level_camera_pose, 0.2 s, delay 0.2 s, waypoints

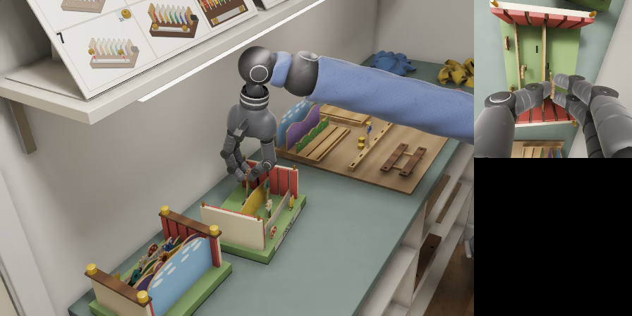R -23 632 971, -14 99 7, -88 -15 45, 0, tips 0 -12 176, 15 10 178, -15 9 178. Base. Camera 1595, -4 52 85, 100 7 0
R494658493486599507412485545000t500500500i500500500m500500500 B500500500

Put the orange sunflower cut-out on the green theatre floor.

R492661490496600502411495545000t500508497i500493497m500493497
